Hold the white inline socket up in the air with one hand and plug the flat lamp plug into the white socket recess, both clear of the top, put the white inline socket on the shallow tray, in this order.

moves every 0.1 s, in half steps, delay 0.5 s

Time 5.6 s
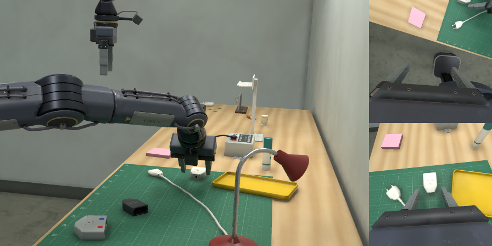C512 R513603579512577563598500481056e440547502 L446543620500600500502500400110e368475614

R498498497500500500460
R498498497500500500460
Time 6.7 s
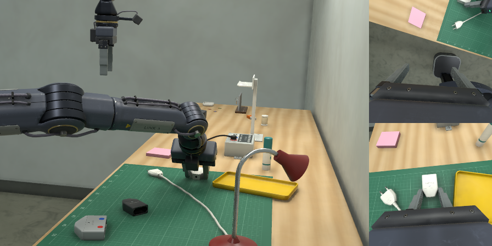C512 R514605581512577563598500481039e440549504 L446543620500600500502500400110e368475614

hold
hold
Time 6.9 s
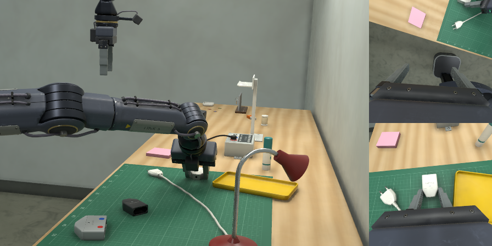C512 R514605581512577563598500481039e440549504 L446543620500600500502500400110e368475614

hold
R498488497 L503506491500504500460
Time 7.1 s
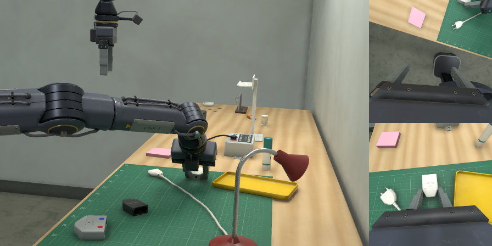C512 R514605581512577563598500481039e440549503 L446543620500600500502500400110e368475614

R495478493 L512516482500510500460
R489462484500504500500 L527530469501518502460
R480452470500508500500 L539542458501526504500
R469448451500514500500 L548550450501532504460
R457452437500516500500 L553556444501536504466
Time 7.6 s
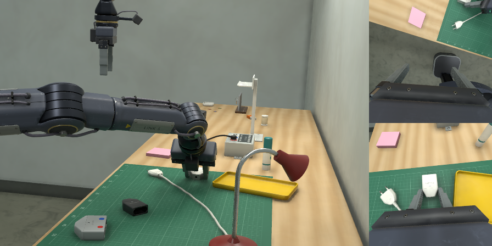C512 R514605581512577563598500481039e440548503 L446543620500600500502500400110e369475614

R448460424500520500500e478414398 L554558441502536503500
R443470421501520502500e468420408 L557558441502536503500
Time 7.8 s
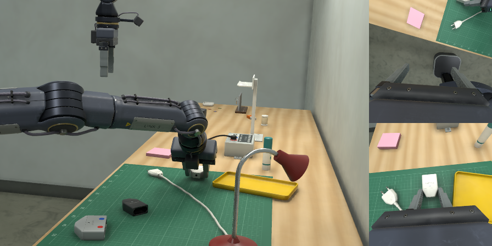C512 R513603581512577563598500481039e440544500 L448545618500600500497500400108e372476614

R440474417501520502500e459420419 L558560440502538503500
R441478414499520503500e452422434 L558560440502538503500
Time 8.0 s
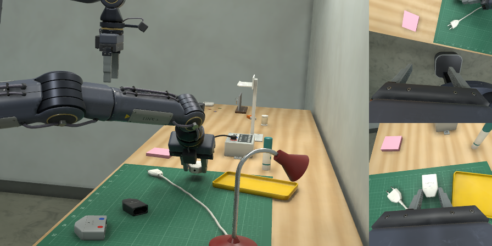C512 R511598577515577563597500477039e440536492 L453550614498600500488500401079e379477614

R440480417498520501500e447428442 L558560443502538503500
R440480417498520501500 L558560443502538503500
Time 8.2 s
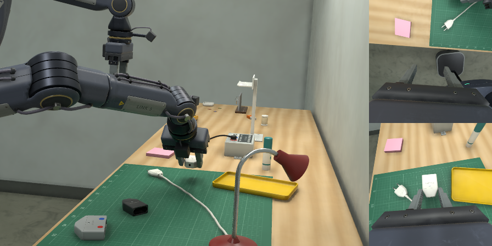C512 R507593571519577561596499471039e438526481 L459556608496600501475500403065e387480613

R440482417500520500500 L556562444502538503500
R442482416500520500500 L555562445504536502500
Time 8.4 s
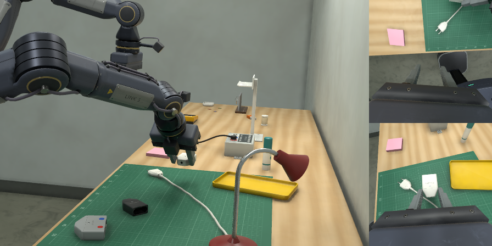C512 R501590562524576560593499463039e433517472 L465562602494600502462500407052e395483611

R441482414498522501500 L552566449504536502500
R443480418499520503500 L549568454504536502500
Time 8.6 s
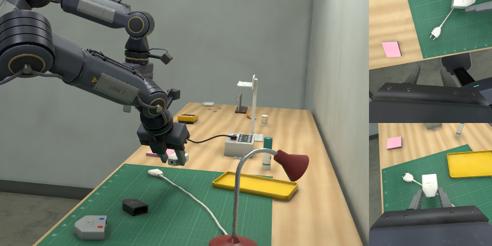C512 R495588553528576558590500456039e428509466 L471569596493600504450500413052e403488608

R447480423501518502500 L538566467503530501500
R451482429500518500500 L528562473502524499500
